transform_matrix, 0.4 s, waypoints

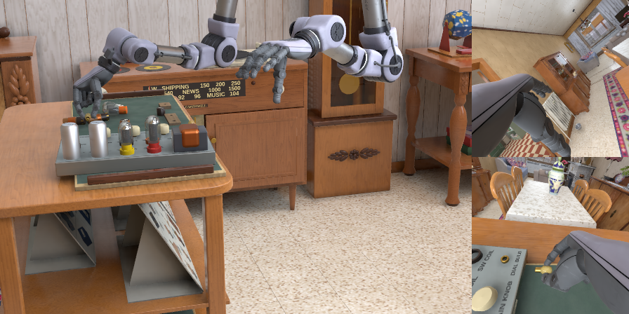R 513 -341 92, 24 31 -92, 61 -78 -11, 4, tips 15 33 124, 22 59 125, 5 44 67, -12 41 59, -27 39 54. L 455 281 250, 59 4 -80, -80 5 -59, 96, tips 15 12 123, 26 -105 124, 5 -106 125, -16 -106 122, -40 -102 103. Base. Camera 1507 1339 573, -64 -70 -31, -73 68 -2
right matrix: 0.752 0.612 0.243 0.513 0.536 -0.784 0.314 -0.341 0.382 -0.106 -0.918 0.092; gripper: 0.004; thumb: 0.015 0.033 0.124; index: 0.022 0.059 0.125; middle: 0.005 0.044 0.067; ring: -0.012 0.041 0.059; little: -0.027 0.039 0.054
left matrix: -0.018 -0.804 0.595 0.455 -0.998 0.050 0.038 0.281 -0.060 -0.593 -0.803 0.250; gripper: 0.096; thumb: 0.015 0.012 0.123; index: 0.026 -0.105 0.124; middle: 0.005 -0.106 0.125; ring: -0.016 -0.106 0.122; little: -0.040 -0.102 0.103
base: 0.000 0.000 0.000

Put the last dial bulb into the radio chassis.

right matrix: 0.404 0.911 0.081 0.530 0.871 -0.410 0.271 -0.329 0.280 -0.039 -0.959 0.110; gripper: 0.000; thumb: 0.016 0.041 0.122; index: 0.021 0.051 0.123; middle: 0.005 0.044 0.065; ring: -0.012 0.042 0.057; little: -0.027 0.040 0.053
left matrix: -0.017 -0.812 0.584 0.455 -0.998 0.047 0.037 0.282 -0.058 -0.582 -0.811 0.250
